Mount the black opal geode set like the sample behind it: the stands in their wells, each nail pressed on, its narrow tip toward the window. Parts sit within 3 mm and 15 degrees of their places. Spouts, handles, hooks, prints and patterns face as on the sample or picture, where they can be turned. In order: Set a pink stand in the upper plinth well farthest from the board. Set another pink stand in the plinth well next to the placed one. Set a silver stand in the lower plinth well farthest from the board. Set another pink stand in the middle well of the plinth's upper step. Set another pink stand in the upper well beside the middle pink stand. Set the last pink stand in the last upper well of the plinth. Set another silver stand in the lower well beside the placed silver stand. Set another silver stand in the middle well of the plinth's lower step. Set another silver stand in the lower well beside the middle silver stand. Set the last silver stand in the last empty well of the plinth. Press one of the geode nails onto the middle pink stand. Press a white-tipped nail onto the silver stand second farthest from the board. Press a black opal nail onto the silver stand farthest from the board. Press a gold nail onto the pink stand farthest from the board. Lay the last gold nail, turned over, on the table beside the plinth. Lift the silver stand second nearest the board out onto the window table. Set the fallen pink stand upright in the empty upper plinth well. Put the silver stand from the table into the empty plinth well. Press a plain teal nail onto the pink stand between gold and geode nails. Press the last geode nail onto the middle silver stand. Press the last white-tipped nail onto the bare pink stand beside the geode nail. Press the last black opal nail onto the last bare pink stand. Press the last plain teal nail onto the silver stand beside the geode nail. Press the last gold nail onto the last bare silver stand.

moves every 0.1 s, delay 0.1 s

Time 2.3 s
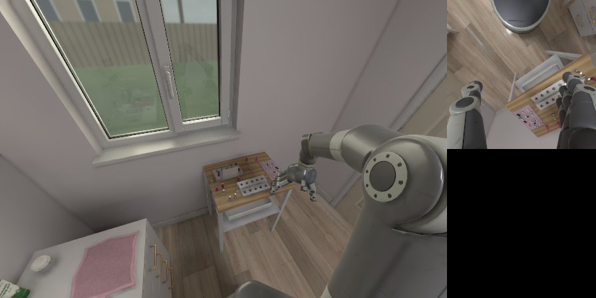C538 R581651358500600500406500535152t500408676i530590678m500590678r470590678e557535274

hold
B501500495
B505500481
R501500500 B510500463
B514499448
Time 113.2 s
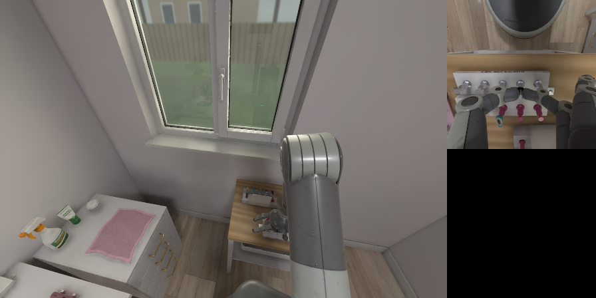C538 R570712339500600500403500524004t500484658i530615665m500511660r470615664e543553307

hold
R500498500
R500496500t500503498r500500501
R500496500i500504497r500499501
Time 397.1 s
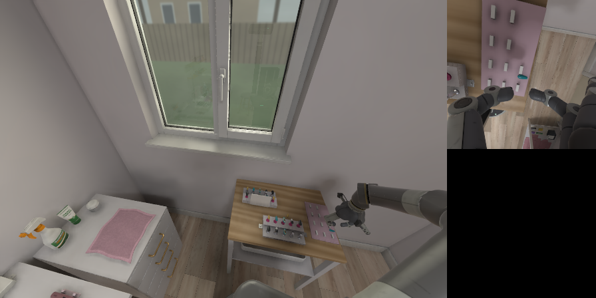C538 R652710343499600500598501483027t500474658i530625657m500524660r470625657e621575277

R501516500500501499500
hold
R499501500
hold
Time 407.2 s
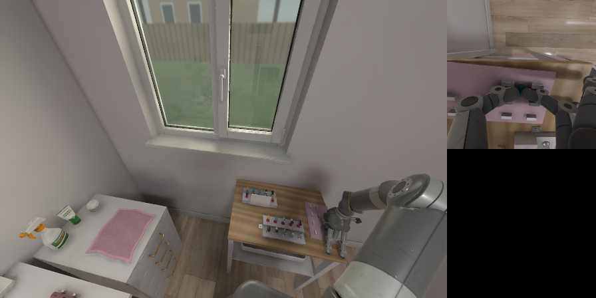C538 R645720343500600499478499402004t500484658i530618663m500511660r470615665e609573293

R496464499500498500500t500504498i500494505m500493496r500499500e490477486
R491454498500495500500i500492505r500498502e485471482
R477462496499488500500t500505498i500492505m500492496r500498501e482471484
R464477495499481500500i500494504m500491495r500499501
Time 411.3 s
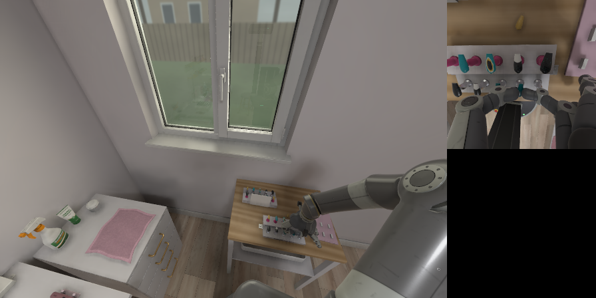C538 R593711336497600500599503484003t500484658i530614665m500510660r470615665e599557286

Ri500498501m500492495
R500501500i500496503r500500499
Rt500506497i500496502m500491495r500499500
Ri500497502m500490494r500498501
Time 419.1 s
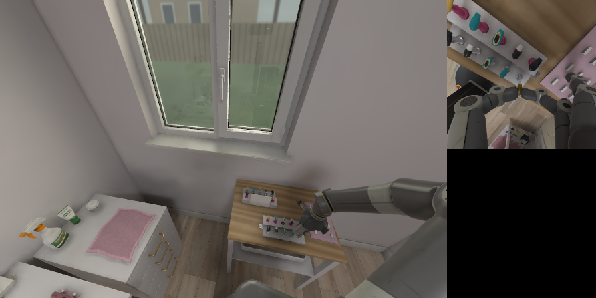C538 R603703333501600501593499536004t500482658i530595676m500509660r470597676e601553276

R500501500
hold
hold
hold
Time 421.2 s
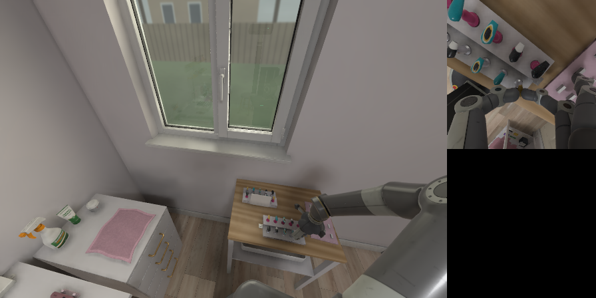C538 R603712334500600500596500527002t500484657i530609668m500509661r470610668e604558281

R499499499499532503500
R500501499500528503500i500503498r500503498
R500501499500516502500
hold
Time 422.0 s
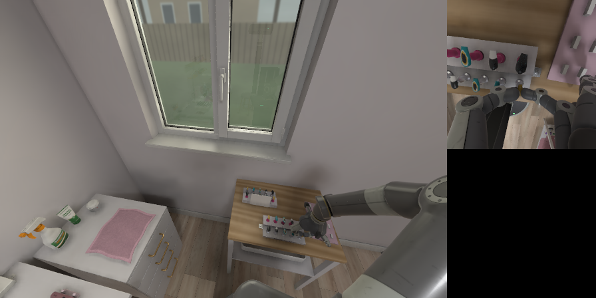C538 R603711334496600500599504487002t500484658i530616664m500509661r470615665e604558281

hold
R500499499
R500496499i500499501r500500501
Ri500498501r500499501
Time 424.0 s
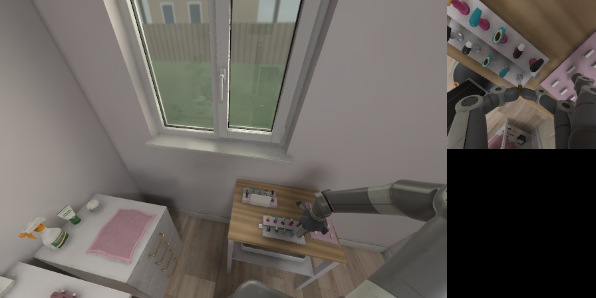C538 R603704334502600501592498539002t500484658i530604671m500509661r470604672e602554276

hold
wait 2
R499509499500501500500
R498517499500502500500
R498517499
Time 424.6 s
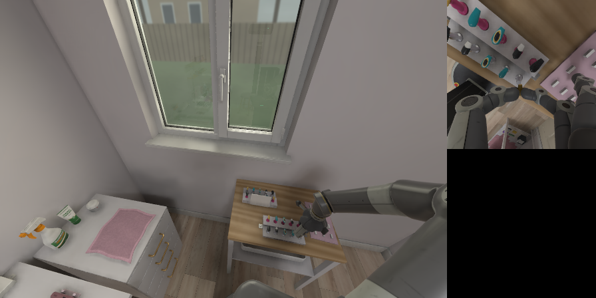C538 R603707334502600501593498538002t500484658i530604671m500509661r470604672e603556279

R499512500
R500507500
R500504500
hold
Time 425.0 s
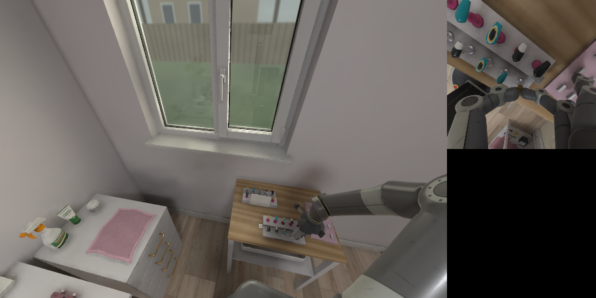C538 R603711334502600501593498537002t500484658i530604671m500509661r470604672e604558282

hold
hold
Rt500502499m500496498
Rt500500501m500499500
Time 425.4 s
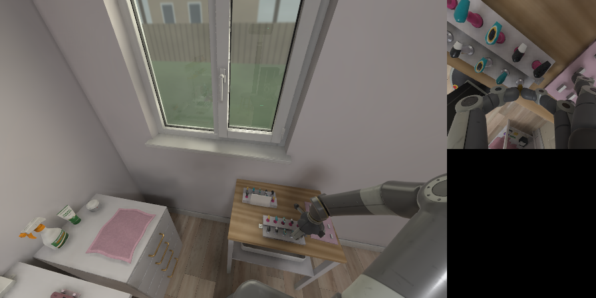C538 R603711334502600501593498537002t500484658i530604671m500509661r470604672e604558282

Rt500498500m500502500
Rt500497500m500503500
Rt500496499m500505500
R500500500t500494500i500506497m500510500r500506497
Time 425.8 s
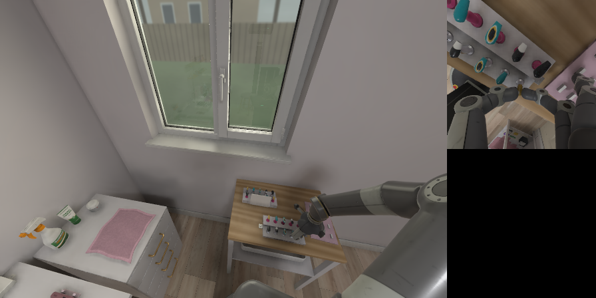C538 R603712334502600501593498537008t500481658i530605671m500512661r470604672e604558282

Rt500497500i500513492m500507499r500513492
Rt500501500i500515490r500515490
Rt500502500i500512490m500501499r500513490
Ri500508493r500509493
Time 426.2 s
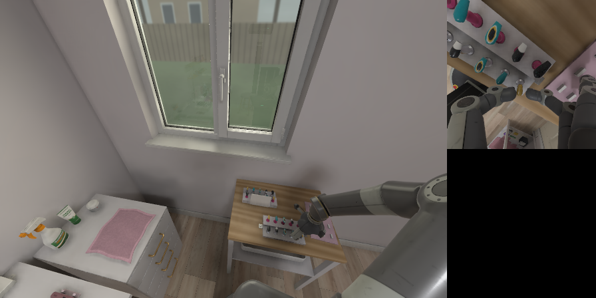C538 R603712334502600501593498537015t500480658i530620661m500518660r470620661e604558282

Ri500504496r500506495
Ri500503497
Rr500501499
Ri500503497r500502498
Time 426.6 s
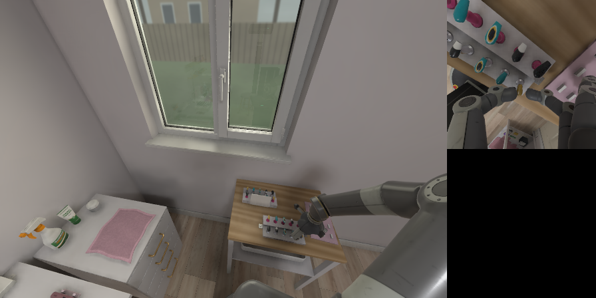C538 R603712334502600501593498537014t500480658i530618663m500518660r470622659e604558282

Ri500507494
hold
hold
R500500499
R500500498
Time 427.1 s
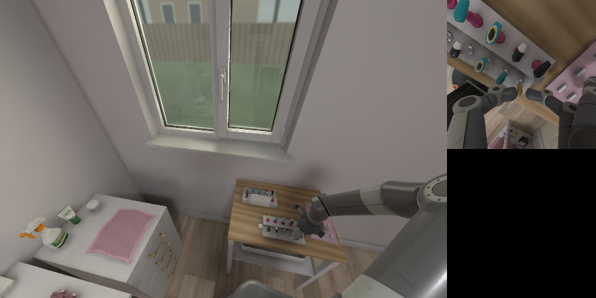C538 R603712334502600501593498537014t500480658i530624658m500518660r470623659e604558282

hold
hold
hold
Rt500505500m500495500r500502498
hold
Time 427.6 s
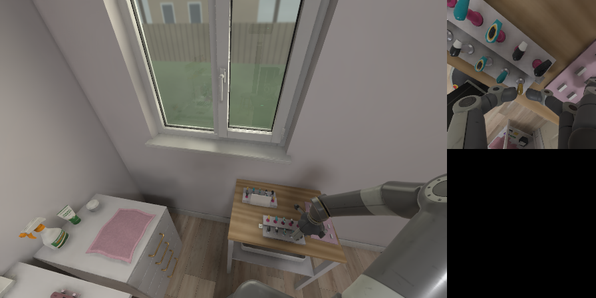C538 R603712333502600501593498537013t500481658i530625657m500517660r470623659e604558281

Rm500495500
Rt500504500m500495500
Rt500503500m500495500
Rt500504500m500495500
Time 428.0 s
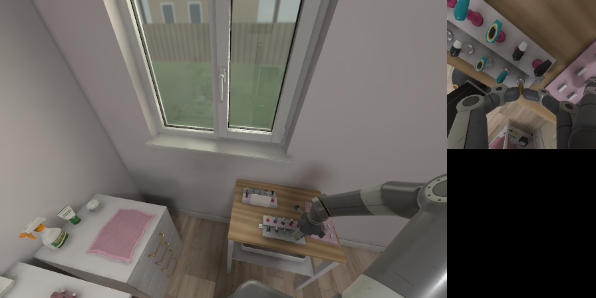C538 R603711333502600501593498537003t500485658i530625657m500512660r470622660e604558281

Rt500501499i500499500m500497498
Rt500502498i500497502m500495497r500500499
Rt500504497i500496503m500493496r500499501
Rt500504498i500494505m500494497r500499501
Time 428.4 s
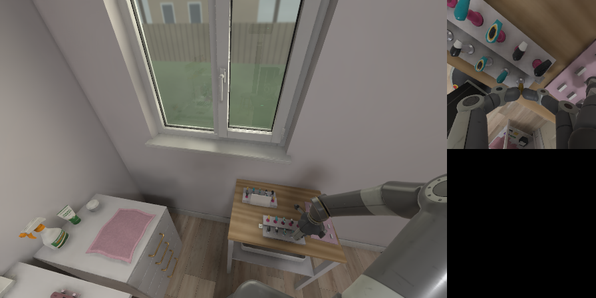C538 R603711333502600501593498537003t500485658i530621659m500511660r470619662e604558281

Rr500500499
Ri500495504r500499500
Ri500496503
Rr500496503
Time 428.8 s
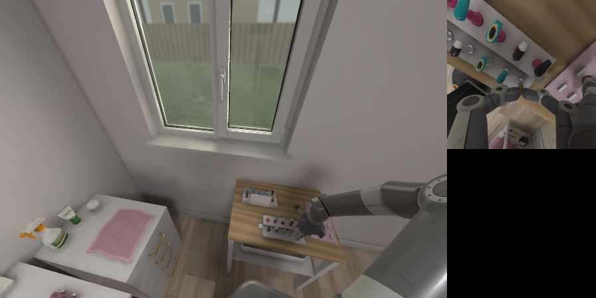C538 R603711333502600501593498537003t500485658i530616664m500511660r470618662e604558281

Ri500499501r500497503
R499503500r500498502
R499509500
R500514500
R500516501
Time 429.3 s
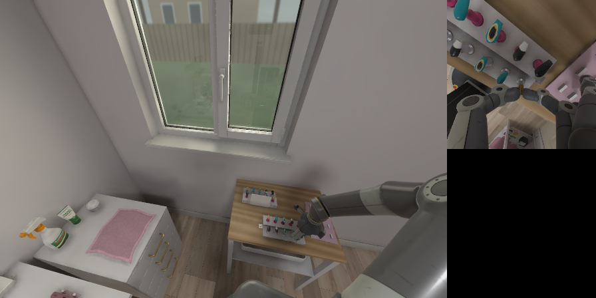C538 R603712334502600501593498537003t500485656i530615665m500512659r470615665e604559283

R500517500
R501516500
R501510500499501501500
R501501500499502501500e504503496
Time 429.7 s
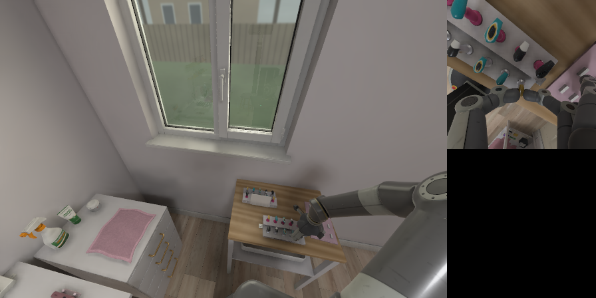C538 R603713334502600501593498537004t500485655i530615665m500512657r470616665e604559283

R501497500499511501500e502500495
R500497500499525503500
R499498500499532504500
R500500499499531503500
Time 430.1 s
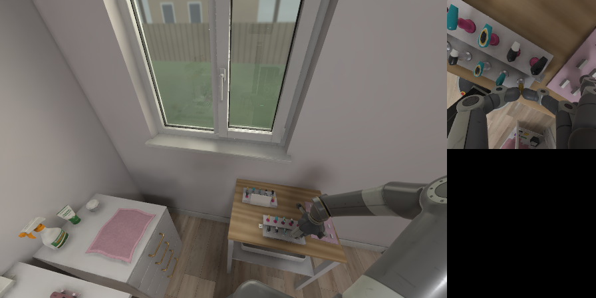C538 R602711333499600500599501512003t500485658i530615665m500511660r470616665e604558281

R500501500500522502500
R500501500500510501500
hold
hold
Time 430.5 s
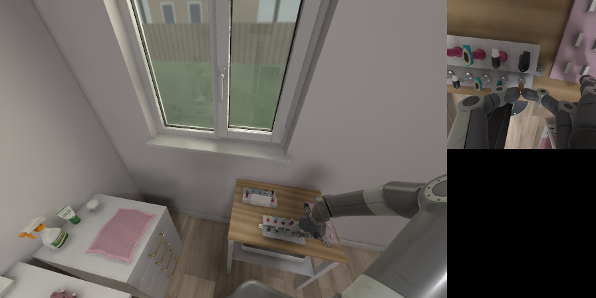C538 R602711333496600500599504485003t500485658i530615665m500511660r470616665e604558281

hold
R500499500
R500496500r500499500
R500496500i500499501r500498501
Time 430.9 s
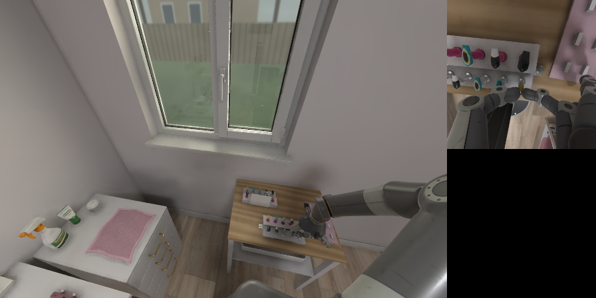C538 R602711333496600500599504486003t500485658i530615665m500511660r470615665e603557281

Ri500497502r500498502
Rr500497502
Ri500497502r500496503
Ri500496502r500499501
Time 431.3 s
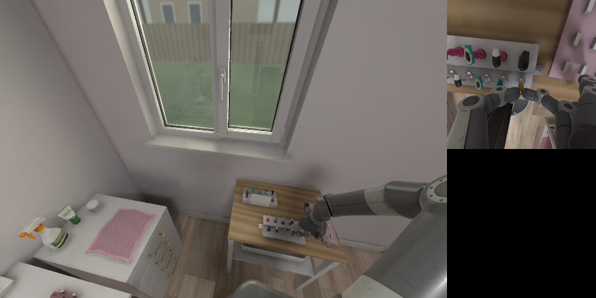C538 R602710333496600500599504486003t500485658i530612667m500511660r470611667e603557281

Ri500496503r500497502
Rt500503498i500497502m500495497
R500502500t500501499i500501499m500498499r500498501
R500504500t500499500i500503498m500501500r500502499
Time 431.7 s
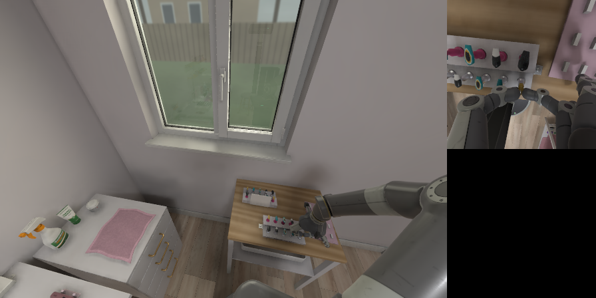C538 R602710333496600500599504486003t500485658i530609669m500511660r470609669e603557281

Rt500498500m500502500
R500500500t500496500m500504500r500501499
Rt500495500m500505500
Rt500492500i500506496m500508500r500506495
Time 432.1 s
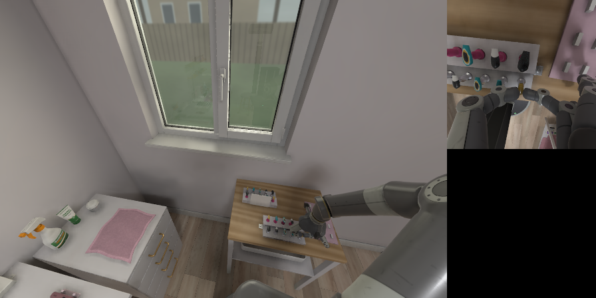C538 R602711333496600500599504486007t500483658i530612667m500514660r470611668e604558281

Rt500494500i500509493r500511492
Rt500496500i500509493r500511491
Ri500507494r500508494
Rt500498500m500503500r500505496
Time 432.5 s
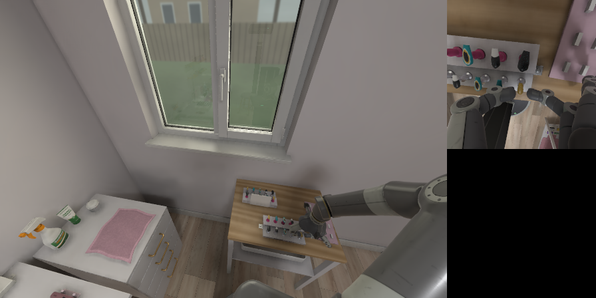C538 R602711333496600500599504486020t500477658i530621660m500520660r470620661e603558281

R500498500t500490500m500510500
R500495500
R500489500i500501499
R500482500r500501499
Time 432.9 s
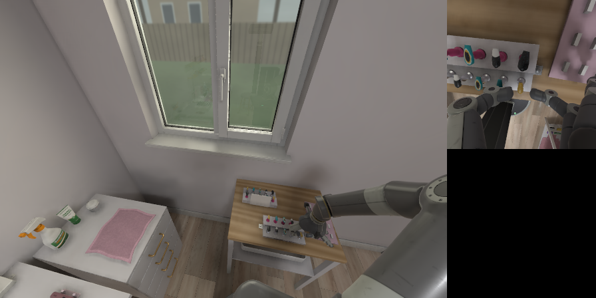C538 R602709333496600500599504486037t500469658i530624658m500530661r470624658e603556280

R500467500e491482478
R499455499e486476472
R492458497500500499500e480476476
R484468497r500502498e477479484
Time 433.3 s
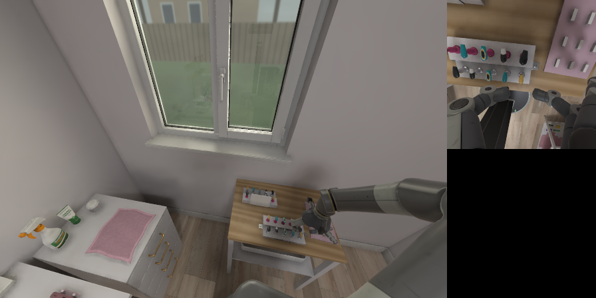C538 R601693333497600501599503486040t500467658i530625657m500530661r470623658e596547270

R476484497499500499500e478486495
R472498496499500498500e483492504
R481506497e492498507
R492506499
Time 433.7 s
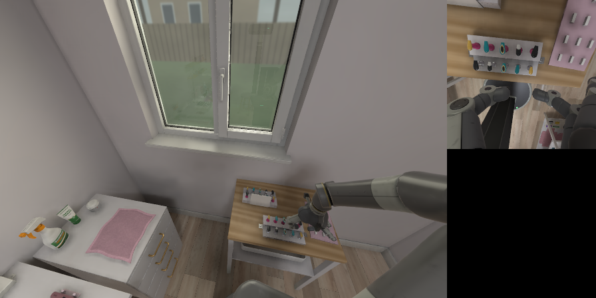C538 R592689331500600500599500486040t500467658i530625657m500530661r470623659e589543270

R499504500
hold
hold
hold
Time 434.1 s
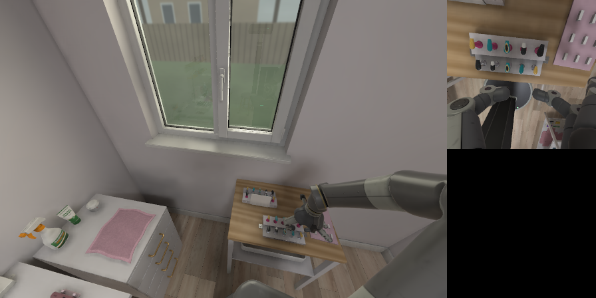C538 R591690331500600500599500486040t500467658i530625657m500530661r470623659e589543271

hold
hold
hold
hold
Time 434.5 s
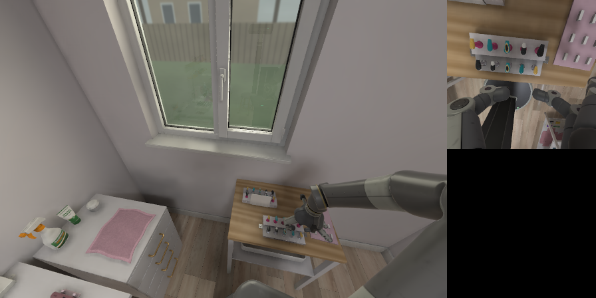C538 R591690331500600500599500486040t500467658i530625657m500530661r470623659e589543271

hold
hold
hold
hold
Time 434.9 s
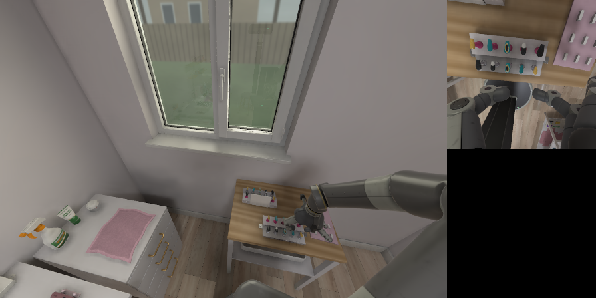C538 R591690331500600500599500486040t500467658i530625657m500530661r470623659e589543271

done
